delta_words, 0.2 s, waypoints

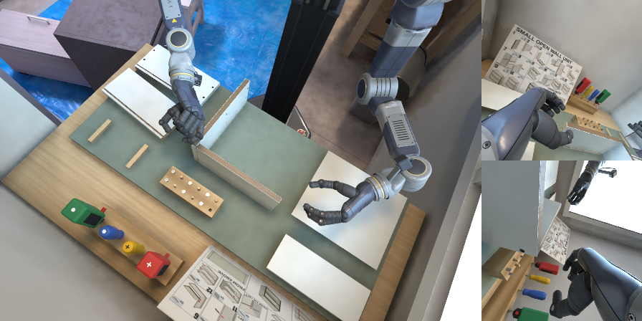R -119 634 293, -50 36 -79, 80 -14 -58, 27, tips 16 16 109, 17 71 108, 6 43 75, -10 40 66, -21 39 60. L 218 640 153, -89 34 29, 31 1 95, 43, tips 15 -18 124, 21 -75 125, 4 -76 125, -13 -74 122, -28 -74 109. Base. Camera 840, 7 93 35, 100 -7 0

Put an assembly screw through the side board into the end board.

R right 10 up 2 near 13 tipaway 4 cw 5 tipright 7 close 12t501510498i501495500m500500501r500500500l500500500 L right 0 close 7t500498500i500504500m500505500r500503500l500501500
